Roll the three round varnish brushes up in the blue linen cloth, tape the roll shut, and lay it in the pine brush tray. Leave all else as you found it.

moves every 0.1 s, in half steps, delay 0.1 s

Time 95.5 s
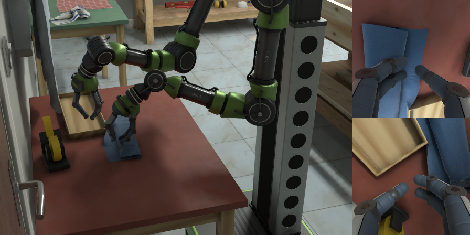C527 R426698635504600495600495497009t500487646i512512647m488512647e504668690 L446708615476597494406475476011t500514646i512486647m488487647e560679613

R578560526509438512500 L477500492511500459500
R557570519506460507500 L481514493509500465500
R536576511 L486534493506500472500
R519572507 L493548495504500484500
R509562503 L499548497
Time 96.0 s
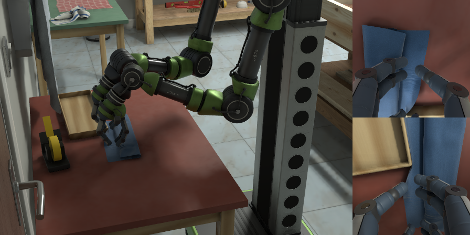C527 R437712639500600501597500525009t500486646i512513647m488513647e517675699 L443713613499600500403499476011t500514646i512486647m488487647e545677613

R506546502 L502538501
R504530501 L504526501
R508516503 L506514502
R512506502 L511508504
R523502506 L523504506
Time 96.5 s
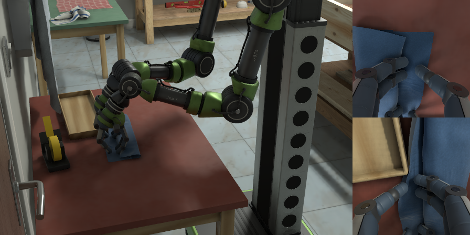C527 R438718639500600500597500525009t500486646i512513647m488513647e518675701 L444718613500600500403500476010t500514646i512487647m488487647e546678613

R535502509 L537504509
R548502513i500501500 L551502512m500499500
R558502515t500499500 L560502516
R564502517 L564502517
R568502518 L566502518
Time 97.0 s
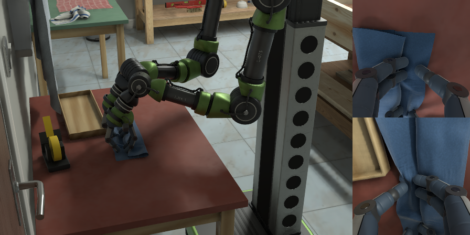C527 R446718642500600500597500525010t500486646i512512646m488513647e524678705 L453718616499600500403499476010t500514646i512487647m488487646e555679613

R568502518i500502501 L566502518
R568502518 L567502516
R566502518 L567502516
R566502518i500502501 L568502517
R566502518 L568502518
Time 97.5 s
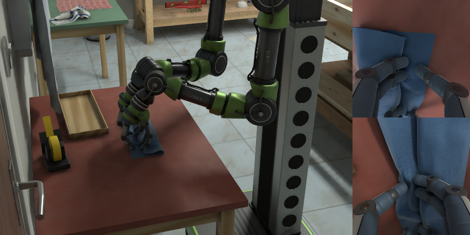C527 R460718645500600500597500525010t500485646i512513647m488513647e533679712 L466718619499600500403499476010t500514646i512487647m488487646e567680612

R568502518t500501500 L568502518
R568502518i500502500 L567502516
R566502518 L567502516
R564502517 L565502515
R560502518 L560502516
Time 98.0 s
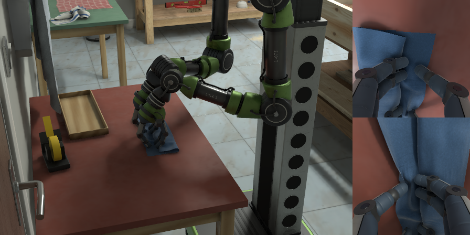C527 R472718648500600500597500525010t500486645i512513646m488513647e540680721 L479718622499600500403499476010t500514646i512487647m488487646e579679609

R548502513 L548502513
R536500511 L537500509
R521490506 L521492506
R509478503499500502500 L510478502
R504456506498500506500 L506456502498500506500
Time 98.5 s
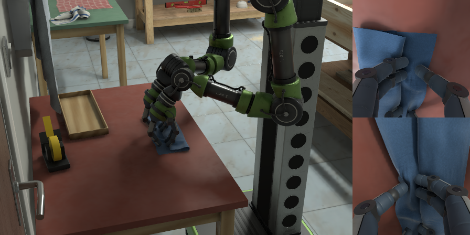C527 R479717650500600500597500525010t500486645i512514647m488513647e542679725 L485717624500600500403500476010t500514646i512487647m488487647e585678607

R506442513495500513500i500499500 L507440505497500514500
R513448522493500525500 L518450509493500525500
R520466533491500537500 L527468512491500535500
R526484539489500543500 L535482515489500543500
R527490542487500546500 L535488515489500547500
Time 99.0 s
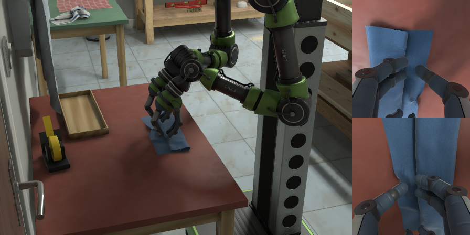C527 R481709654482598495595519524010t500486645i512513647m488513647e547678735 L488709625482598495405482476010t500514646i512487647m488487647e594675601

R525492541487500546500 L535490515488500549500
R525492541489500547500 L535494515489500547500
R524494541489500547500 L535494515487502546500
R524494539489500547500 L533494514487502546500
R524494539487498546500 L531494514487502546500
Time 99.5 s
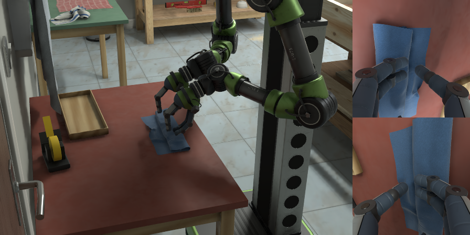C527 R486707663451586488584551521010t500486645i512513647m488513647e547671757 L495707628451586487416450479010t500514646i512487647m488487647e600667580

R521494535489498543500 L527492514490500545500
R517494530490500535500 L521494512493500536500
R511496521493500525500 L516494508495500526500
L509496503497500514500
hold
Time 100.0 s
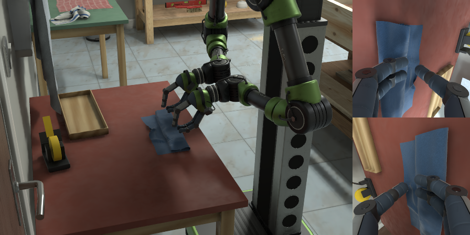C527 R489705668432571483569570518010t500486645i512513647m488513647e539667766 L499706630432572483431430483010t500514646i512487647m488487647e590665568

hold
hold
R511516504 L509516503
R518530504499500502500 L516530504
R509542503 L509544503
R492544497 L492544499
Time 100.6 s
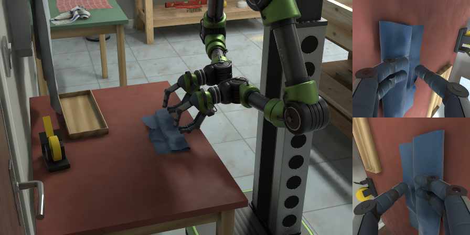C527 R490708669432571482569571517010t500486645i512513647m488513647e536667766 L500708630432571483431430483010t500514646i512487647m488487647e587665567

R470532493 L470532493
R454518487 L454516487
R436506483 L436506483
R420502479 L420504479
R410504478m500504501 L411504476
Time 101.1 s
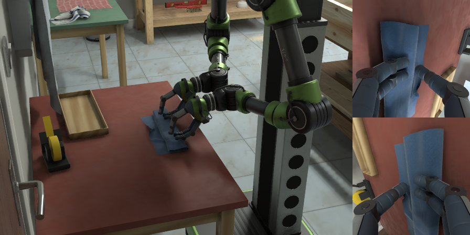C527 R483713667431570482568571517007t500486645i512511646m488510646e547669762 L493713628432571483431430482007t500514646i512490646m488490645e596667577

R410504478i500503501 L411504476i500496502
R423502483500500500500i500504501m500505501 L425502479499500502500i500495502m500495502
R441502487i500505502m500506502 L442502483m500494502
R462488493 L464488489i500495501m500494502
R484476496i500504501m500506502 L485476495m500493502
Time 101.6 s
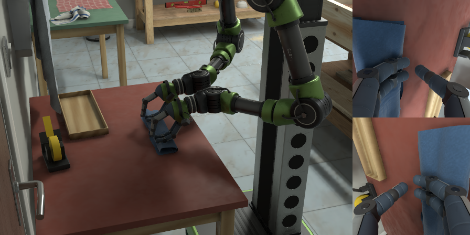C527 R467713663432571483569570517008t500486645i512512646m488511646e555672752 L477713624432571483431430482008t500514646i512489646m488489646e598671591

R515472505i500503501 L516472504i500495501
R545476510i500500499m500501500 L545476512i500499500m500498501
R566486518i500498499m500498499 L566488518i500502500m500502500
R568498517 L568498518m500503499
R548518513 L549518512
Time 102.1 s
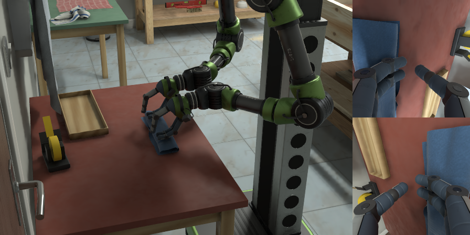C527 R473709664431571482569571517011t500486645i512514647m488515647e552670759 L483709626432571483431429483012t500514646i512485647m488485648e599669583

R521532506 L521532506i500501499m500502499
R488530498m500499500 L489530496
R461518490 L461518490
R438506484 L436506483
R420504479 L420504479
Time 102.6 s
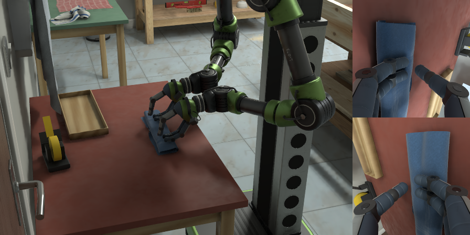C527 R474713664431571482568571517008t500486645i512512646m488511646e553671756 L484713626431571482432429483008t500514646i512489646m488489646e599670586

R410506478i500502501m500503501 L413504477m500497501
R408506477m500504501 L411506476i500496502m500495502
R423504483i500504502m500505502 L425504479i500495502
R441502487m500506502 L442502483m500493502
R463486491i500505502m500506502 L464488489i500495502
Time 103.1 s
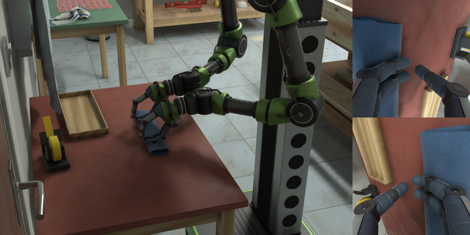C527 R457713660432571483569570517007t500486645i512511646m488510646e555675743 L468713622432571483431430482008t500514646i512489646m488490646e594674599

R482476496 L482474496m500493502
R513472505m500505502 L514472503m500494501
R545476512i500500499m500501500 L543476511i500500499m500499500
R566488518i500498499m500498499 L566488518i500502499m500502499
R570496517 L570496517m500503499
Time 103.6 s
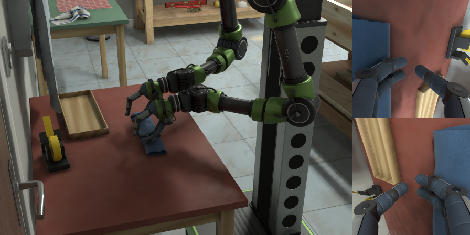C527 R458709661432571483569571517012t500486645i512515647m488515648e556674746 L468709622432571482431430483013t500514646i512485647m488484647e596673596

R550500514 L551500512
R527500508 L528502506m500502500
Rm500499500
hold
hold
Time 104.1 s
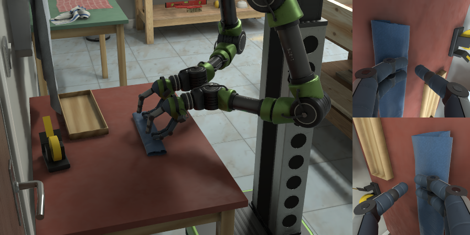C527 R466709663431571482569571517010t500486645i512513647m488513647e555672752 L476709624432571482431429483011t500514646i512487647m488487647e599671591

R514500503 L513500505
R524504504 L523504506
R523518506 L523518506
R509530503 L510530502
R484528496 L484528496
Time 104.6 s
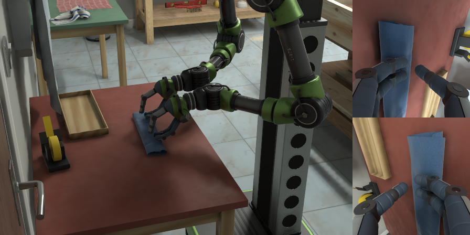C527 R469710663431571482568571517010t500486645i512513647m488513647e554672754 L479711625432571483431429483010t500514646i512487647m488487647e599670589

R459516489 L459516489
R436506483 L435506485
R420504479 L420504479
R412502479m500503501 L413502477m500497501
R412502479i500503501 L413502477i500497501m500496501
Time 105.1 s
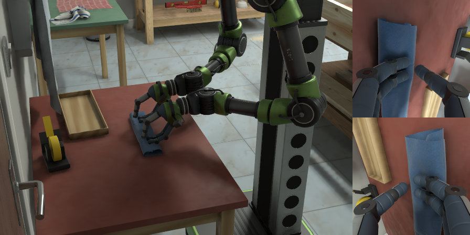C527 R459713661431571483569571517007t500486645i512511646m488510646e555675744 L469713622431571482431429483008t500514646i512490646m488490646e595674599

R424504481m500505501 L427504480i500496501m500495501
R442500485 L442502485i500495501m500494501
R463490491i500504501m500506501 L464488489
R484476496i500504501m500506502 L485476495i500495502m500493502
R516470504i500504501m500506502 L516472504i500495502
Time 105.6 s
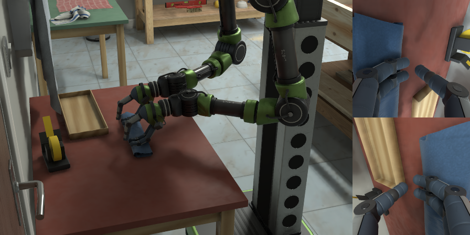C527 R446712657432571483569570517009t500486645i512513647m488512646e552677735 L456712619432571483431430483010t500514646i512487646m488488646e588677605

R545474512i500501500m500501501 L545476512i500499501m500498501
R568488518i500499500m500498500 L566486518i500502500m500502500
R572496520m500497499 L570496517i500502499m500503499
R553500513 L551500512i500502499
hold
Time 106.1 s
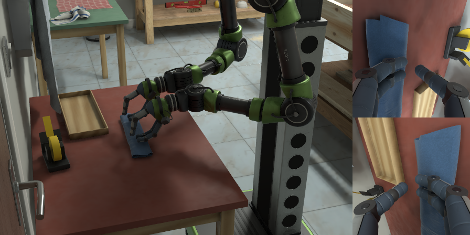C527 R456709660431571482569571517011t500486645i512514647m488514647e555675744 L466709621432571483431429483011t500514646i512486647m488486647e595674599

hold
L502500501
hold
hold
R506516502 L498516499
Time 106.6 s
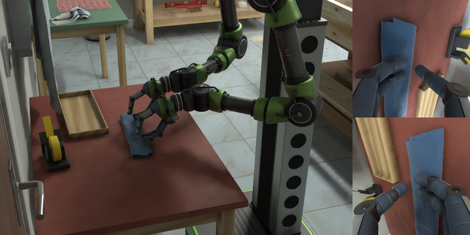C527 R458709660431571483569571517010t500486645i512513647m488513647e556675745 L468709622432571482431429483011t500514646i512487647m488486647e596674598

R508530503 L492530499
R498530499 L484530496
R484518496 L478518496
R467506492 L471506492
R459504489i500501500 L467504490
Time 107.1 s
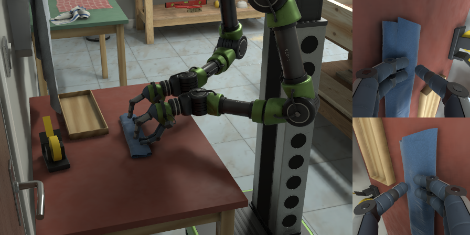C527 R456713660431571482568571517008t500486645i512512646m488512646e555675743 L464713621431571482431429483009t500514646i512488646m488489646e593675600

R454502487 L464502489m500498501
R453502489m500503501 L465502490i500498501
R458502491i500503501 L471502492i500497501m500496502
R469502493m500504502 L477502494i500496501
R481504495i500504501 Lm500495502
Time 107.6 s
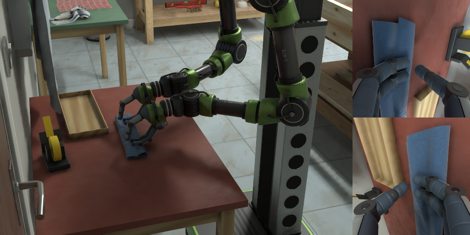C527 R448713658432571482569571517008t500486645i512512646m488510646e553677736 L458713619431571482431429483008t500514646i512489646m488489646e589676604

Rm500505502 Li500495502
Ri500504501 Lm500494502
Rm500506502 L498506499
Ri500504502m500507502 Li500495502m500494502
Li500494502m500494502
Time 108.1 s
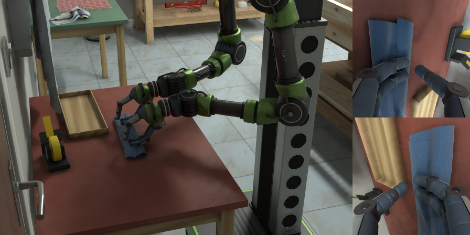C527 R446713657432571482569571517008t500486645i512512646m488511646e552677735 L457713619432571483431429483009t500514646i512489647m488489646e588677605

Ri500505502m500507502 Lm500493502
Rm500507502 Li500494501
Rm500508502
Li500493501m500492501
R500500500i500505501
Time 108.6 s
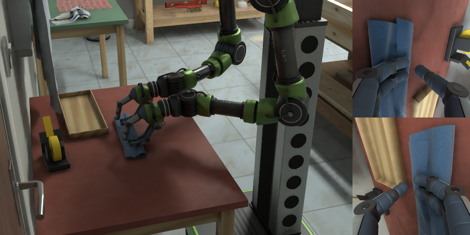C527 R446713657432571482569571517009t500486645i512512647m488512647e552677735 L457713619432571483431429483009t500514646i512488646m488489646e588677605

R500488500
R500468500m500508501 Lm500492502
R500438500m500506501
R500412500i500498500m500499500
R498394499501502498500i500497499m500495499 Li500493502m500492503
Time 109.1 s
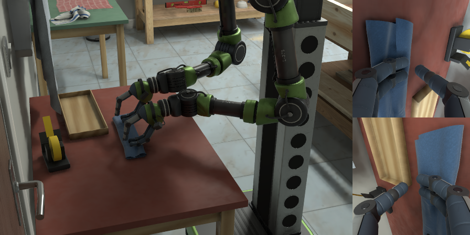C527 R446705657432571483569571517014t500486645i512516648m488519648e553677736 L457713619432571483431429483010t500514646i512487646m488488646e588677605

R486394493500510494500t500492500i500504499m500502499
R460408477501524481500i500506499m500504499
R434430459499540468500t500493500
R414452443495554456500 Li500494502
R404468437491562450500
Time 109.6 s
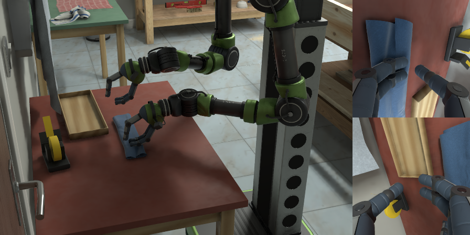C527 R437688653440580494580560502025t500478646i512520646m488521647e538680718 L457713619432571483431429483010t500514646i512487646m488487646e588677605

R400476436485566448500
R400478440481566448500
R400478440475568452500 Lm500492503
R401478445469568457500
R401478445466568460500 Li500494503m500491503
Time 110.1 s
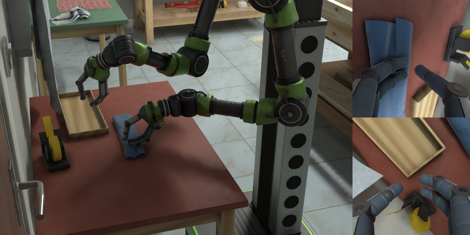C527 R417684640472596502586526455026t500478646i512521646m488521647e505667687 L457713619432571483431429483010t500514646i512487646m488488647e588677604

R402478447462568465500
R402478447460568469500
R405482450456568473500
R411484453456566480500 Li500493502m500491502
R425492462461560486500
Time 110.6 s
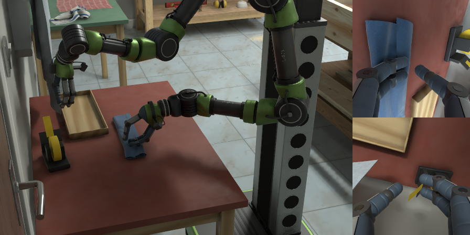C527 R397681628491598482556490418026t500478646i512521646m488521647e480644675 L457713619431571483432429483010t500514646i512487647m488488647e588677604

R446502472470544489500
R468510484481528495500 Lm500490503
R486510493
R494506498
Li500493501
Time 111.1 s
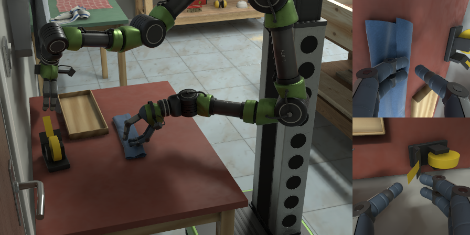C527 R390682624490595470537476410026t500478646i512521646m488521647e473635674 L457713619431571483432429483010t500514646i512487647m488487647e588677604

hold
Li500493501
hold
Rt500503500i500498500m500497500
R500504500t500505500i500495500m500495500
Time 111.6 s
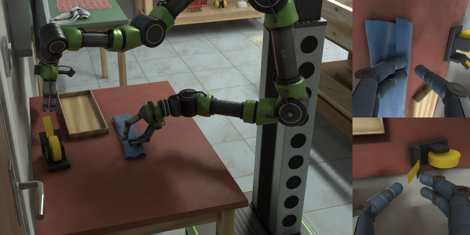C527 R390682624490595470537476410025t500479646i512521646m488521647e473635674 L457713619431571483432429483010t500514646i512487646m488487647e588677604

R499512496t500505500m500495500
R498526493t500501500i500498500m500499500
R498538489t500504499i500498499m500497499
R496544488t500501500i500499500m500498500
R496542488t500503499m500498499
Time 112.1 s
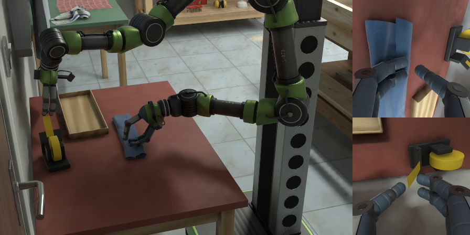C527 R389688622490595470537476410015t500484645i512516646m488516646e472633672 L457713619431571483432429483010t500514646i512487646m488487647e588677604

R497534490t500505498i500496499m500496499
R498524493t500499500i500499500m500500501
Rt500498501m500501501
Li500494503m500490503
hold
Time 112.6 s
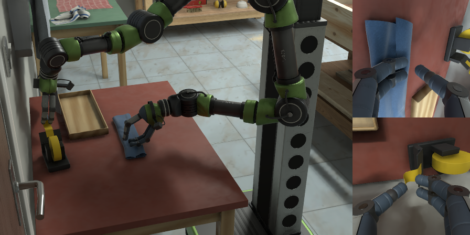C527 R388693620490595470537476410014t500484645i512515646m488515647e471630671 L457713619431571483432429483010t500514646i512487646m488487647e588677604

Rt500502500i500499500m500497499
Rt500505500i500496501m500494500 Li500494502
hold
Rt500505500i500496500m500495500
Rt500505500i500494500m500494500
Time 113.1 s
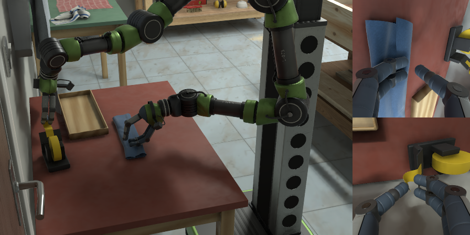C527 R388693620490595470537476410005t500489645i512511647m488510647e471630671 L457713619431571483432429483010t500514646i512487647m488487647e588677604

Rt500505500i500494500m500494500
Rt500505500i500494500m500494500
Rt500505500i500494500m500494500
Rt500505500i500494500 Li500494501m500489502
Rt500502499i500498499m500497499
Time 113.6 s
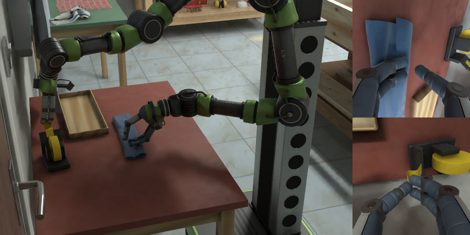C527 R388693620490595470537476410000t500493647i512505648m488504648e471630671 L457713619431571483432429483010t500514646i512487647m488487647e588677604

Rt500507497i500495497m500494497
Rt500510495i500492496m500491496
Lm500490503
Rt500509496
hold
Lm500490504
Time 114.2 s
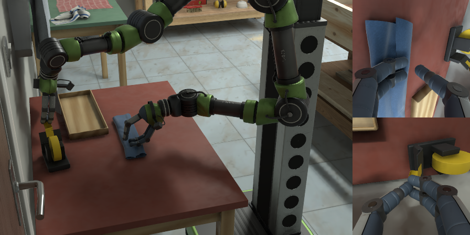C527 R388693620490595470537476410000t500494646i512503647m488502647e471630671 L457713619431571483431429483010t500514646i512487646m488487646e588677604

hold
R503498503
hold
hold
hold
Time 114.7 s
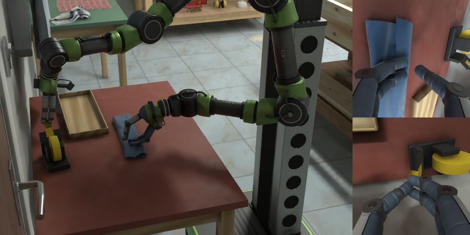C527 R388693621490595470537476410000t500494646i512503647m488502647e471631671 L457713619431571483432429483010t500514646i512487646m488487647e588677604

R503492499
R503484497
R505470491 Lm500489503
R507458488
R509444486
R512436490500498500500
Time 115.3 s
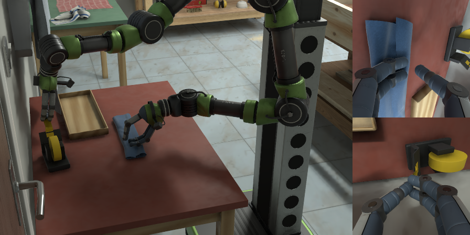C527 R389688619490595470537476410000t500494646i512503647m488502647e472630670 L457713619431571483432429483010t500514646i512487646m488487647e588677604

R533440503497482497500
R560454522495466496500 Li500495502
R590474539491448495500
R610488549489434494500
R621498555490426492500t500499500i500502500m500502499
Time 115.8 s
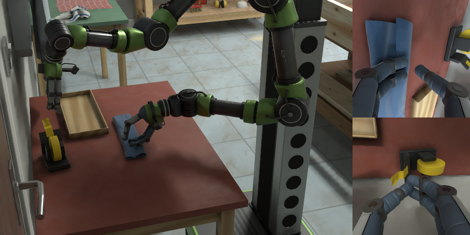C527 R399678621498594466554473420000t500495646i512502647m488502647e479645677 L457713619431571483432429483010t500514646i512487647m488487647e588677604

R627502555491422490500
R627502555493422489500i500501500
R628504553494422487500t500502499
R626504552494422487500i500498499m500499499
R628504553495422485500
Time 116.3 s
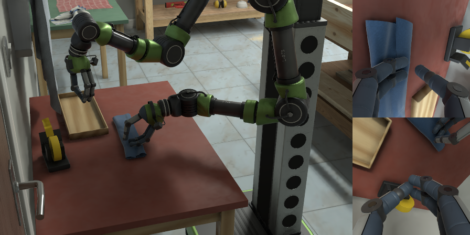C527 R426678632523591466584464460000t500495646i512504647m488504647e493661688 L457713619431571483432429483010t500514646i512487647m488487647e588677604

R628504553495422492500t500502499
R628504551492422497500m500498500
R618524545495428496500
R603550540502438490500t500502499
R571582528505456485500 Lm500489502
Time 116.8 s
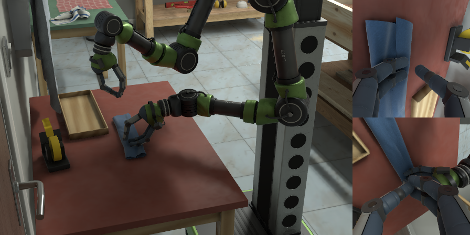C527 R451681642541589481591460510000t500495645i512504647m488504647e506671697 L457713619431571483432429483010t500514646i512487647m488487647e588677604

R541602517507474486500
R517596506
R508574503 Lm500489503
R504544501
hold
